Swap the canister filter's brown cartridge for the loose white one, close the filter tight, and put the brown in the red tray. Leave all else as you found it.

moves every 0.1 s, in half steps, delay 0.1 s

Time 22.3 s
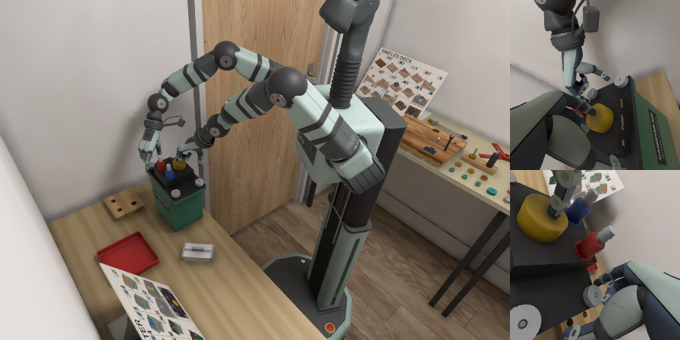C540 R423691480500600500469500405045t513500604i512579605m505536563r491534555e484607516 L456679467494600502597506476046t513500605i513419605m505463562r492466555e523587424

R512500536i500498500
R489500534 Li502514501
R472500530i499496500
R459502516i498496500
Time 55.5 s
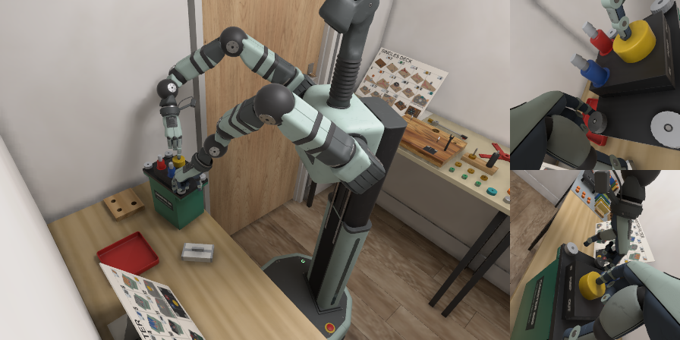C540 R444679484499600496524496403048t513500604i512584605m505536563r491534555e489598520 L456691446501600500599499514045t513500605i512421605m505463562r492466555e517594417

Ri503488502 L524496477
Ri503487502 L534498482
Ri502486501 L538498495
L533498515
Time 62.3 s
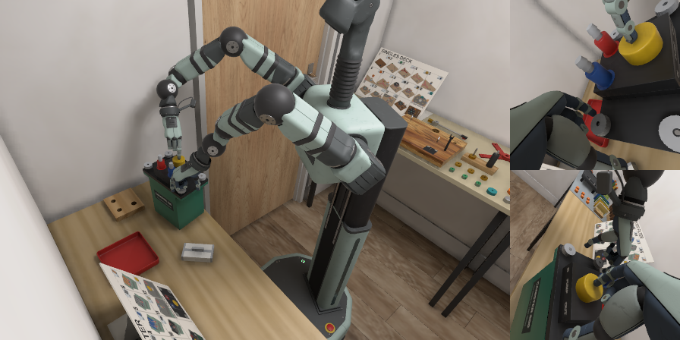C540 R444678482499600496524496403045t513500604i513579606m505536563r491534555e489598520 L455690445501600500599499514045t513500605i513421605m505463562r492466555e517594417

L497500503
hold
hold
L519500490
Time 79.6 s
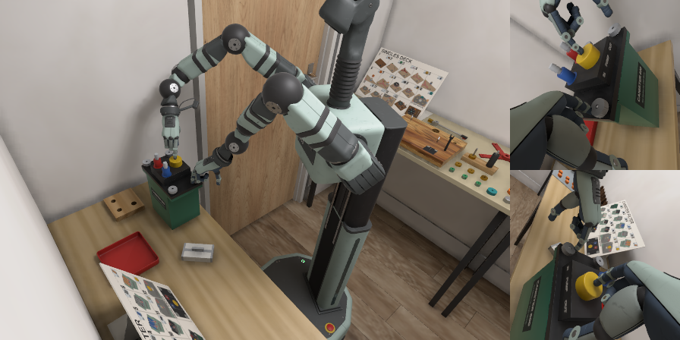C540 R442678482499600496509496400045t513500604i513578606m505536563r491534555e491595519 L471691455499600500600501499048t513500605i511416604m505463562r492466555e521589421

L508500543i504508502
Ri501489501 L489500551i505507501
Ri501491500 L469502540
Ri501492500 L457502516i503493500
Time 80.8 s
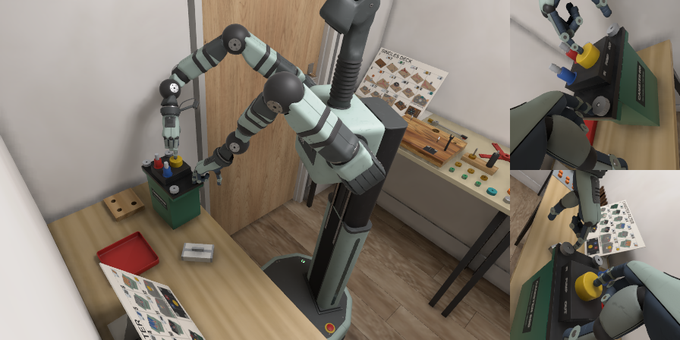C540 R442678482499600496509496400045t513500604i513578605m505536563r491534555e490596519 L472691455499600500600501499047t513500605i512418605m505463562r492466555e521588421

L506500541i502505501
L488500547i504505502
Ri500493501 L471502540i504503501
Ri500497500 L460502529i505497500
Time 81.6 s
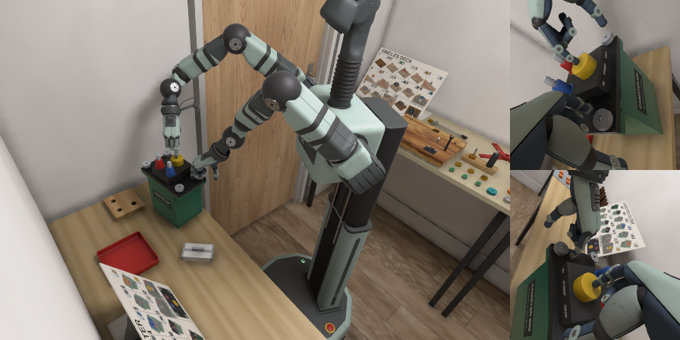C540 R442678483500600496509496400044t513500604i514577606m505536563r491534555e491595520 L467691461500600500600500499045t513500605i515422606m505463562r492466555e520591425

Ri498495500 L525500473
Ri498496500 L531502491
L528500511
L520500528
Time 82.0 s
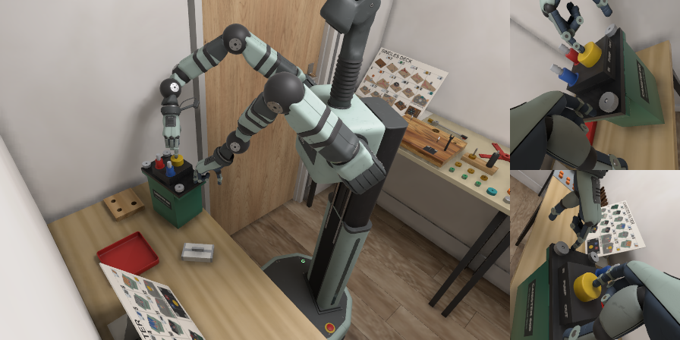C540 R443678483500600496509496400044t513500604i514576606m505536563r491534555e490596520 L472691456499600500600501499046t513500605i513421606m505463562r492466555e521589421

Ri498499500 L502502533
Ri498499500 L482502531
Ri498499500 L471500526i503500500
Ri498501500 L462500519i504497499
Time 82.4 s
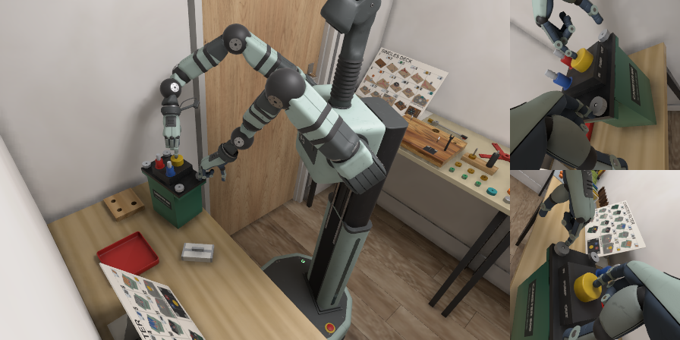C540 R443678483500600496509496400044t513500604i513575605m505536563r491534555e490596519 L474690460499600499600501500044t513500605i510424606m505463562r492466555e522589426

Ri498504500 L466502506i504497499
Ri498506500 L476504481i504499500
L492500465i501500500
Ri498501501 L510500461i499500500
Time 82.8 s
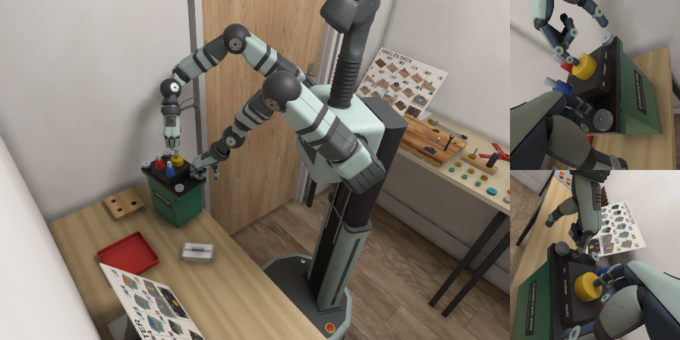C540 R443679484500600496509496400046t513500604i513579605m505536563r491534555e490596520 L467690461500600500600500499045t513500605i514421605m505463562r492466555e520591424

Ri498499501 L524500471
L531502491
L528502513
L518502525
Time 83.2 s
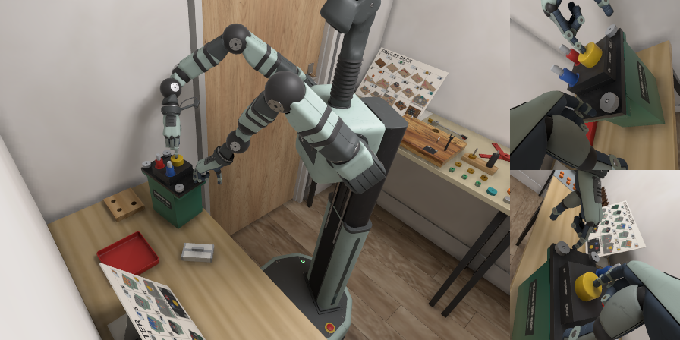C540 R443678483500600496509496400045t513500604i513577606m505536563r491534555e490596520 L472690456499600500600501499045t513500605i513421605m505463562r492466555e521588421

L500500531
Ri498502499 L484500529
L471502524
L462500519i504497501e480520491
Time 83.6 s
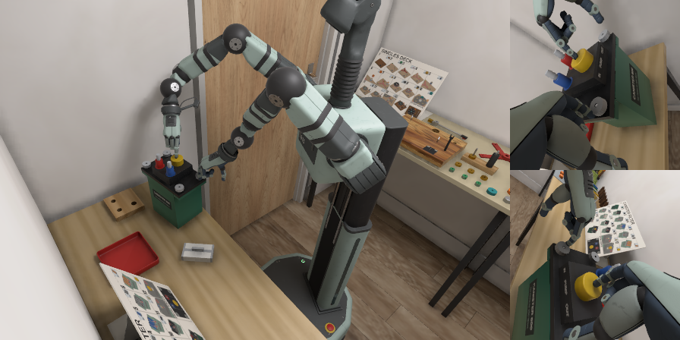C540 R443678483500600496509496400044t513500604i513577606m505536563r491534555e490596520 L474690460499600499600501500044t513500605i510424605m505463562r492466555e522589426

Ri498506498 L464500505e477522467
Ri498508498 L476502481i504500501e487512462
L493502463i501501500
Ri497502500 L510502459i499501500
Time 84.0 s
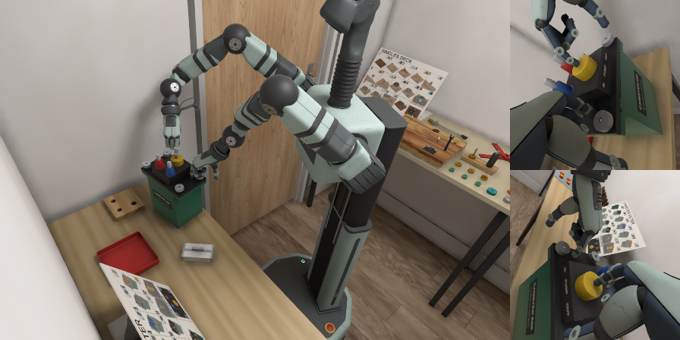C540 R442679484500600496509496401046t513500604i513580604m505536563r491534555e490596520 L467690461500600500600500499046t513500605i514421606m505463562r492466555e518592422

L524500471
Ri497501501 L532500489
L528500511
L518502527
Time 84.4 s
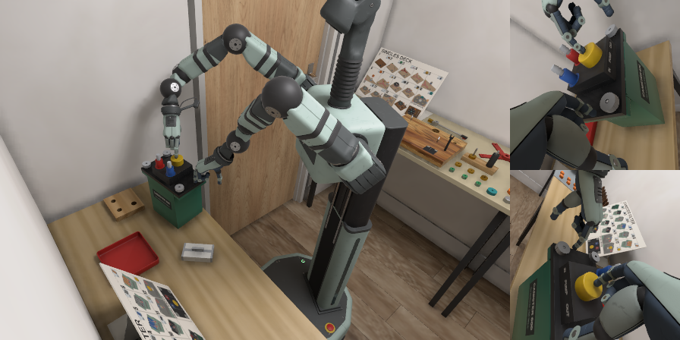C540 R443678483500600496509496400045t513500604i513578605m505536563r491534555e490596520 L472690456499600500600501499045t513500605i513421606m505463562r492466555e520590418

L502502533
L484502529
L469500523i503500500
L460500519i504497499
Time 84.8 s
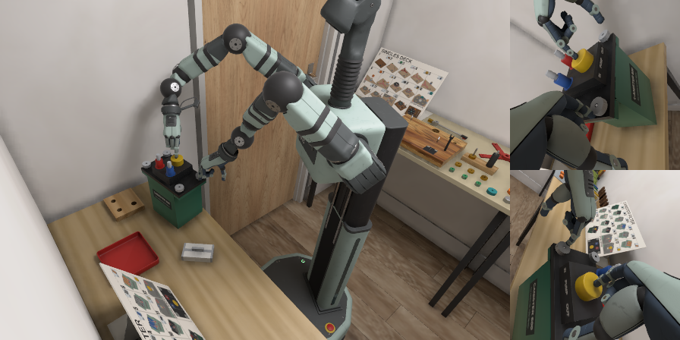C540 R443678483500600496509496400045t513500604i512577606m505536563r491534555e490596520 L474690460499600499600501500044t513500605i510424606m505463562r492466555e520590423

Ri498507498 L455502505i504495499
Ri498509498 L459504483i504498500
L473502477i501500500
Li499501500
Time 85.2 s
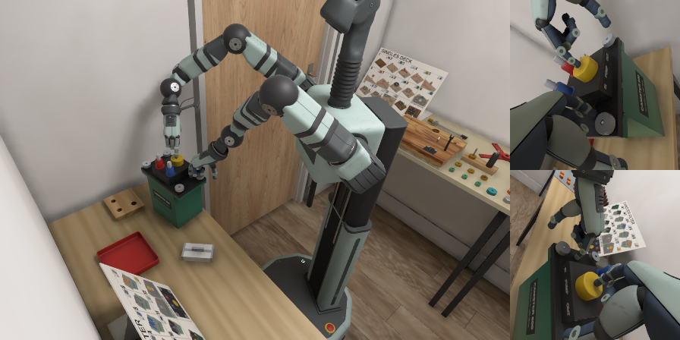C540 R443679484500600496509496401046t513500604i513581605m505536563r491534555e490596520 L465690461500600500600500499045t513500605i514421605m505463562r492466555e518592422

hold
Ri497502499
Ri497503499
hold
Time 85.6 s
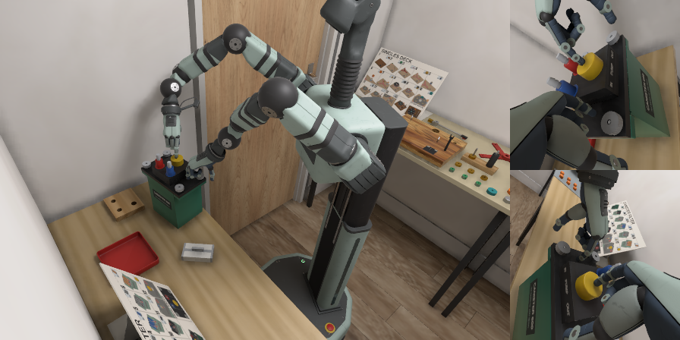C540 R443678484500600496509496400045t513500604i513579605m505536563r491534555e490596520 L465690460500600500600500499045t513500605i513421605m505463562r492466555e518593421

L497502497
L495502495
Ri497503500
hold
Ri497503500
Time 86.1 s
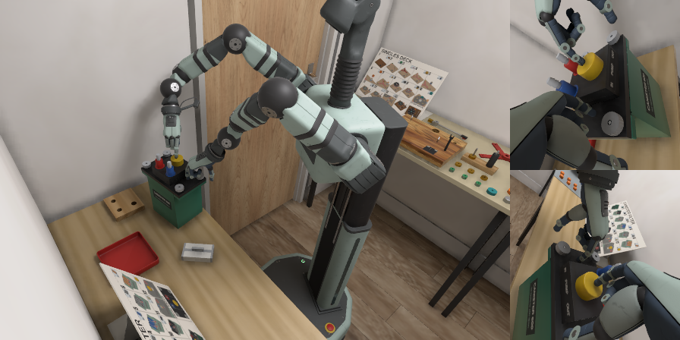C540 R443678484500600496509496401046t513500604i513579605m505536563r491534555e490596520 L464690459500600500600500499045t513500605i513421605m505463562r492466555e518593421

hold
R497518495 L497498497
R497504495 L497494497
R497490495 L499486498500498500500
R499476496506498501500i499501499 L506480501500494500500
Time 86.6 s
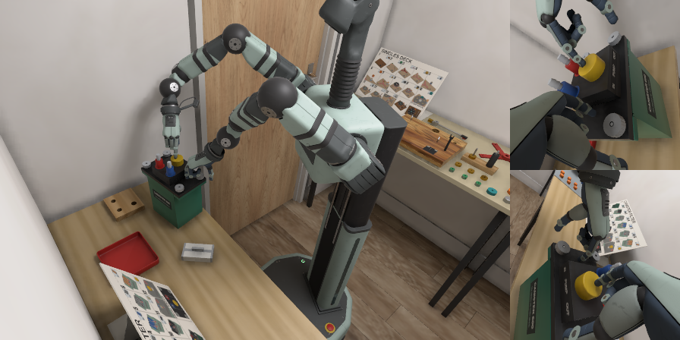C540 R442678483501600498509498400047t513500604i511581605m505536563r491534555e491595519 L463689459500600500600500499045t513500605i513421605m505463562r492466555e518592421

R504472499504488501500i501499500 L514478510500492500500
R508482500502476500500i502498500 L516482517500488500500
R506502501502478500500i502498500 L516492518500486500500
R500518502500488500500 L512504519500486500500
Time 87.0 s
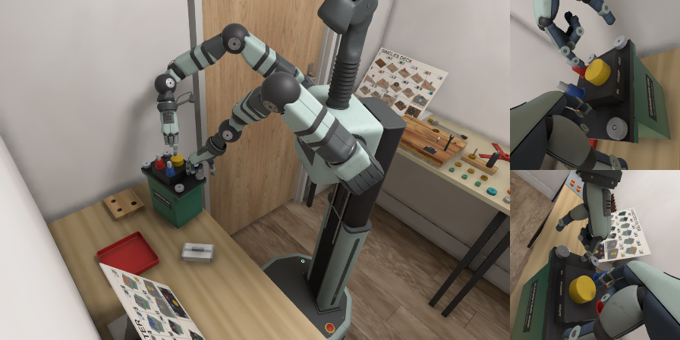C540 R442674483500600500520500402046t513500604i511580605m505536563r491534555e491595519 L465685462500600500600500507045t513500605i513421605m505463562r492466555e521590423

R500526500i501499500 L507514512500488500500e490516524
R501524502 L505520505500492500500e483522512
R503520503 L506520501e481524501
R503524503502502500500 L504516499e483522496
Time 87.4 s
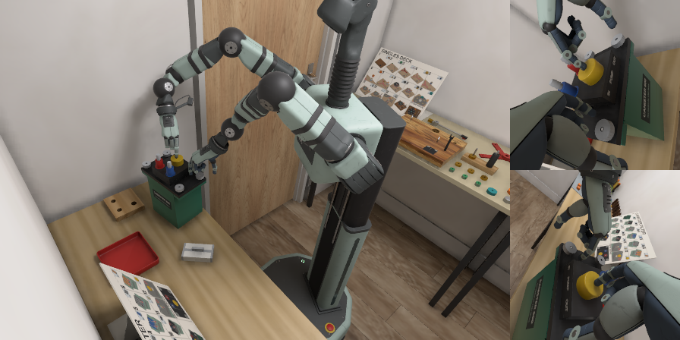C540 R441678484500600499523499403046t513500604i513580605m505536563r491534555e489598520 L467689465500600500599500514045t513500605i513421605m505463562r492466555e519592428

R501526502 L500510498e487518495
Ri501498501
Ri501497502
Ri501496502
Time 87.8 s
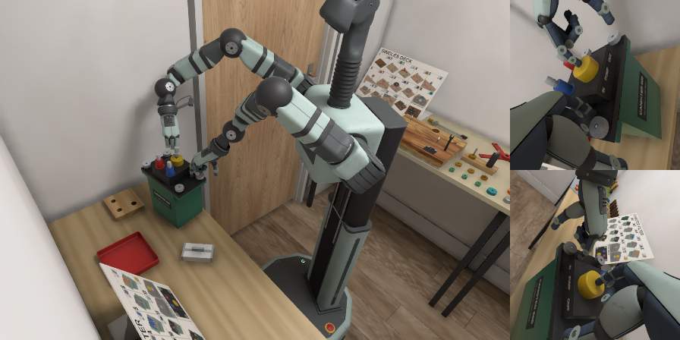C540 R441679485500600497523497403047t513500604i512582604m505536563r491534555e488599521 L467690465500600500599500514045t513500605i513421605m505463562r492466555e517595427

R502524499i501495502
Ri501494501
hold
Ri502493501 L501500496
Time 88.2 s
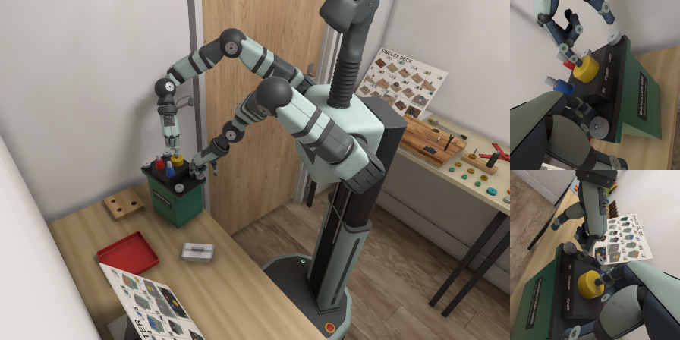C540 R441679485500600496523496403047t513500604i512581605m505536563r491534555e488600522 L467690465500600500599500514045t513500605i513421605m505463562r492466555e517595427

hold
Ri502493501 L501498496
hold
Ri501493501 L500500498
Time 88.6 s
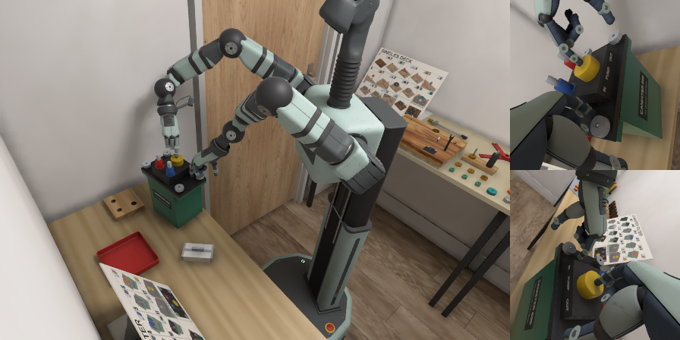C540 R441679484500600496523496403046t513500604i513580605m505536563r491534555e488600522 L467690464500600500599500514045t513500605i513421605m505463562r492466555e517595427

L500498498i500503500
Ri501492502 L500484498t500496500i500506500
L499472498500502500500t500493500i500509500
L497474497500514500500t500490500i500506500
Ri502491501 L493482496500524500500t500491500i500506500
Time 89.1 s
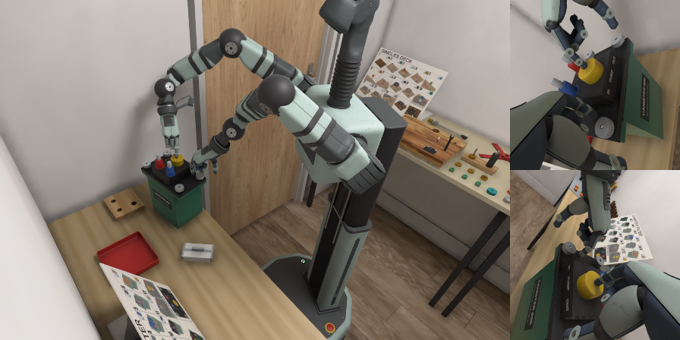C540 R441679484500600496523496403046t513500604i512580605m505536563r491534555e488600522 L467687464500600500599500513039t513497605i513427605m505463562r492466555e518593426

L491492496500530500500t500496500i500507500
L491498496500534500500t501479497i502525495m500500498r500500498
Ri502491501 L492500498500534500500t500502500i500501500m500501500r500501500
L492504498502534500500t500501500m500500501r500500501
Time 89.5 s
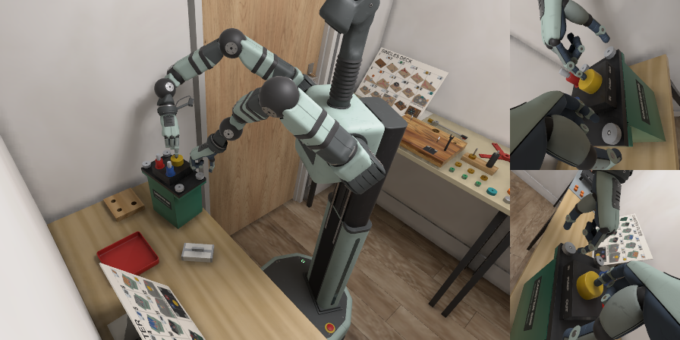C540 R441678484500600496523496403046t513500604i513579605m505536563r491534555e488600522 L466685464500600499600500491023t513487605i513439605m505463562r492466555e519591419

L492510498502534500500m500500501r500500501
L493516496500532500500
L495524497500520500500t500501500
Ri501491501 L499528498500508500500
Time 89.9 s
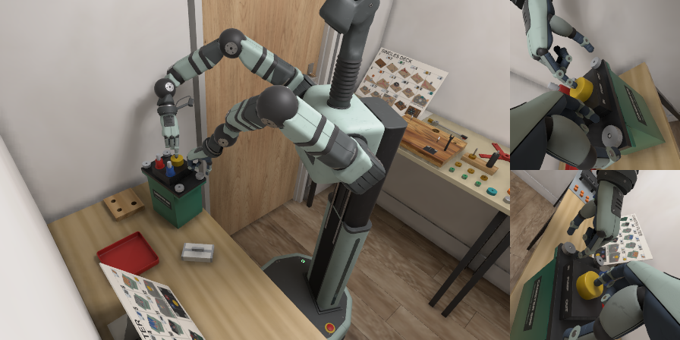C540 R441679484500600496523496403046t513500604i513579605m505536563r491534555e488600522 L464687464499600500594501466026t513487605i513434605m505463562r492466555e517593411

L500518500
hold
hold
hold
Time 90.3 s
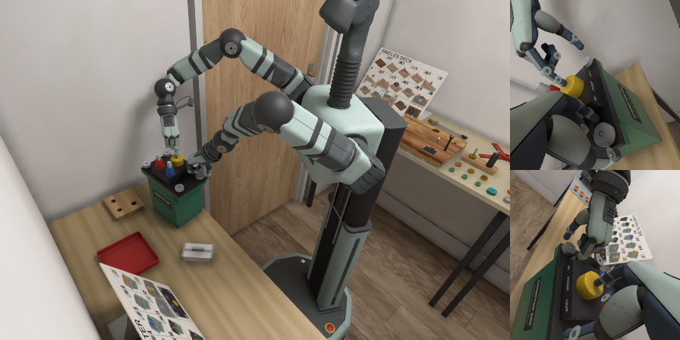C540 R441679484500600496523496403046t513500604i512579605m505536563r491534555e488600521 L464690464499600500593501463027t513488605i513434605m505463562r492466555e516596411

Ri502490502
hold
L498500501
hold
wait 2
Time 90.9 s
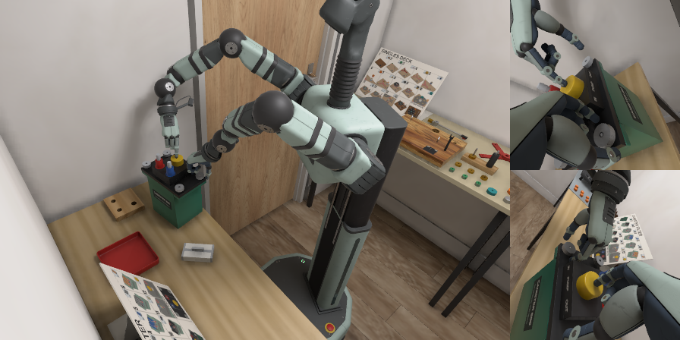C540 R441678484500600496523496403046t513500604i513579606m505536563r491534555e488600522 L464690464499600500593501463026t513488605i513434605m505463562r492466555e516596411

Lt500496500i500503500
Ri502490501 Lt500494500i500505500
hold
Lt500495500i500505500
Ri501490500 Lt500495500i500504500
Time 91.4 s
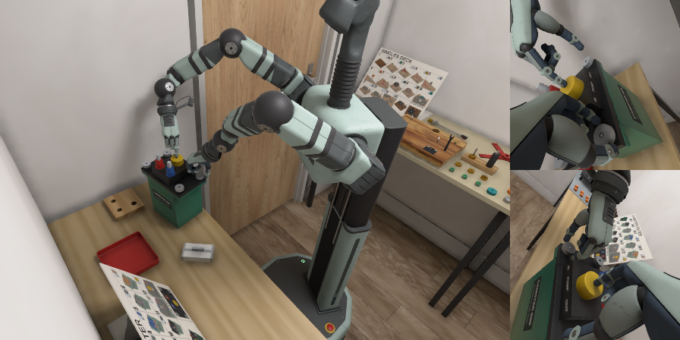C540 R441678484500600496523496403046t513500604i513579606m505536563r491534555e488600522 L464690464499600500593501463019t513483605i513439605m505463562r492466555e516596411

Lt500495500i500504500
Lt500500499i500504500
Li500504500
Lt500501500i500502500
Lt501491499i501506499m500500499
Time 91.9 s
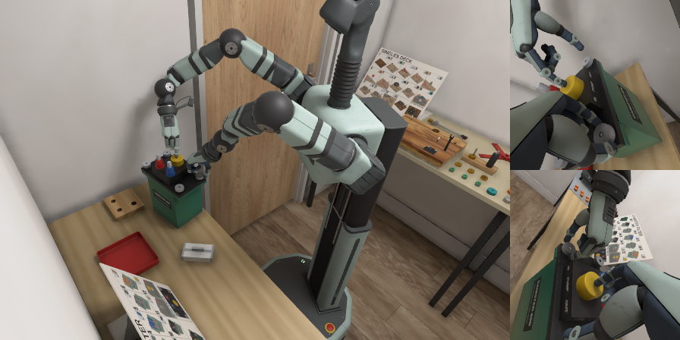C540 R441679484500600496523496403045t513500604i512579605m505536563r491534555e488600521 L464690464499600500593501463015t513481604i513443605m505463562r492466555e516596411

Ri502490502 Lt501486497i502511497m500500497r500500497
hold
L499500498500480498500t500487497i501511497m500500497
L498500500500446498500m500500497r500500498
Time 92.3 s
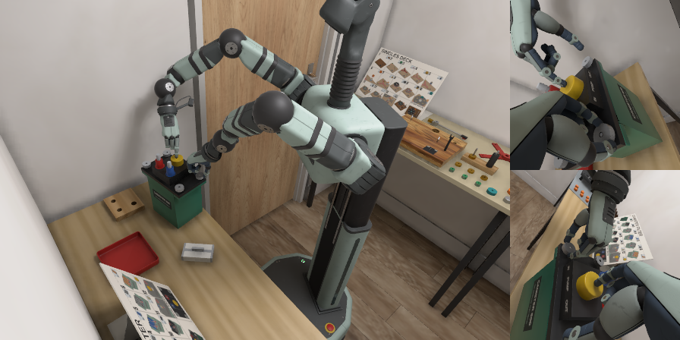C540 R441678484500600496523496403046t513500604i513579605m505536563r491534555e488600521 L464690464500600500594500465012t513479604i514444605m505463560r492466553e516596411

L498500500500422500500i501512496r500500498
L500502498500414502500t501487497m500500497r500500498e495518585
L500500498500432502500t502486497r500500498e491526560
L500500498500466500500t503485496i502514496m500500497r500500498
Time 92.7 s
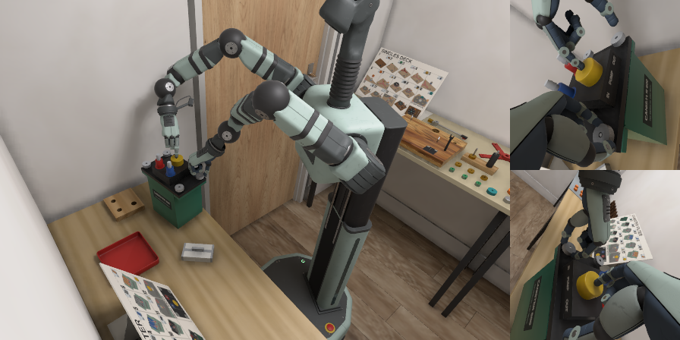C540 R441679484500600496523496403046t513500604i513580605m505536563r491534555e488600521 L464690464499600500598501520011t512478604i513444605m505463556r492466551e515597426

Ri502488501 Lt503483495i502517494r500499498
Lm500500498r500499498
Lt503482495i502518494m500499498
Lt501491498i501509498m500500499
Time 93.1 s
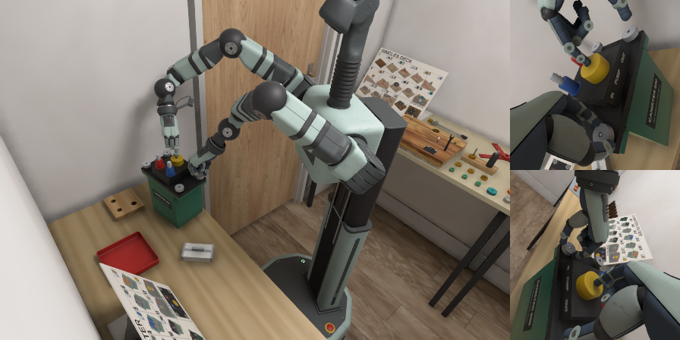C540 R441678484500600496523496403045t513500604i513579605m505536563r491534555e488600521 L464690464499600500596501528011t512478604i513445605m505463554r492465548e515599429

Ri501489502 Lt499500500i501500500m500500501r500501501
L500498498t500501500i501499500
Ri501488502 L500498498500500498500t500501500
L500488498t500501500i500500499
L500472498500502500500t500501500i500500499
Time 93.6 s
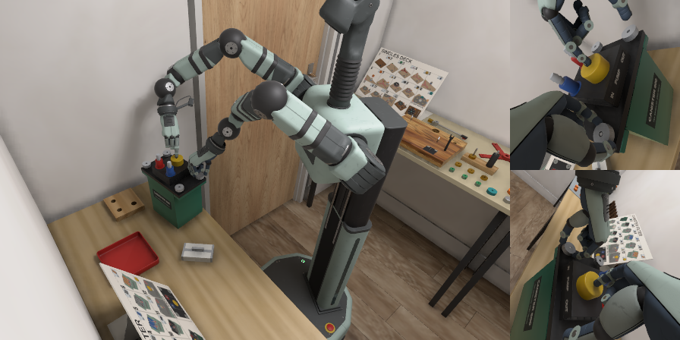C540 R441678484500600496523496403046t513500604i512579606m505536563r491534555e488600521 L464690464500600500596500528014t512479605i514442605m505463554r492466549e515599429

Ri502488501 L509474496500510500500t500505500i500496500
L520492495500524500500t500508500i499491501m500501504r500500503
Ri502488500 L519512497500524500500t500511500i499488501m500500505r500500505
L509530498500512500500t500512500i499488500m500500505
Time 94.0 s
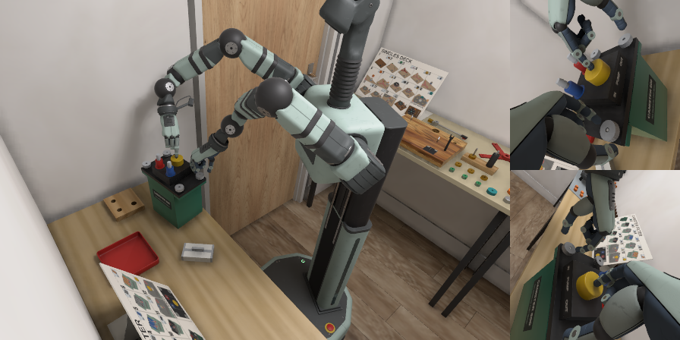C540 R441678484500600496523496403045t513500604i512578606m505536563r491534555e488600521 L467686464500600500599500517022t512484605i513437605m505464556r492466550e517595426

L502530499t500512500i499488500m500500504r500500504
L500516500t501510500i500489500m500500503
Ri501490501 Lt500507500
L500500500i500498500
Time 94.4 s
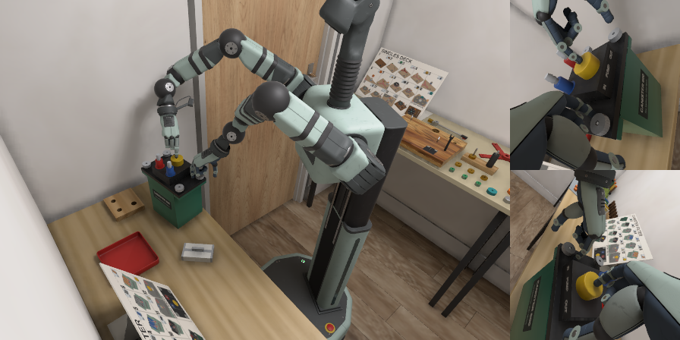C540 R441679484500600496523496403045t513500604i513578605m505536563r491534555e488600521 L467691464500600500599500514042t513498605i513422606m505464561r492466555e515597425

Lm500500501
L508500492
L524502479
L536504480
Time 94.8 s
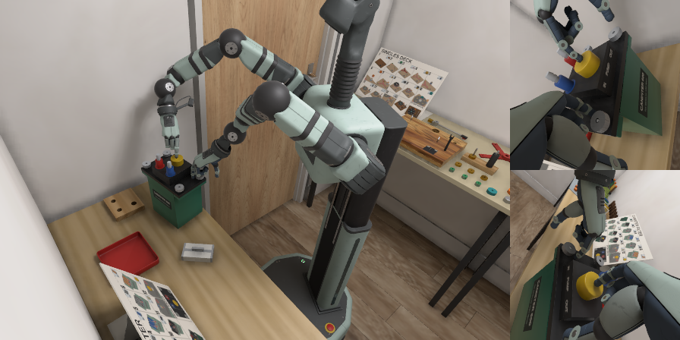C540 R441679484500600496523496403045t513500604i512579605m505536563r491534555e488600521 L469691463500600500599500514046t512500605i512421606m505464562r492466555e516596425

Ri502489502 L539502491
L535502509
L524500527i501503500
L507500539
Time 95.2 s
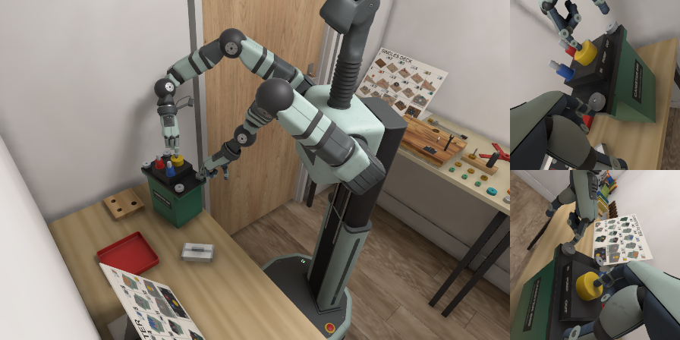C540 R441678484500600496523496403045t513500604i513578606m505536563r491534555e488600521 L477691462500600500599500515046t512500605i511421605m505464562r492466555e517594424

L488500540500502498500i503501500
L470502530
L460502511i502495500
L462500488
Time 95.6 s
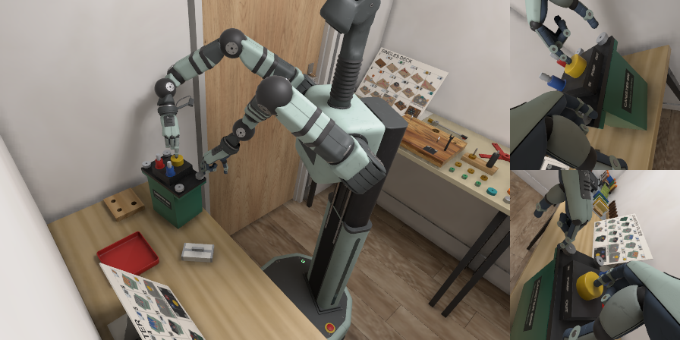C540 R441678484500600496523496403046t513500604i512579606m505536563r491534555e488600521 L474691469501600500599499514044t512500605i513425606m505464562r492466555e517596430

Ri502489501 L475500469i500495500e491504471
L493500461i500497499e494500466
L511500457i499498499
L526500471i498501500
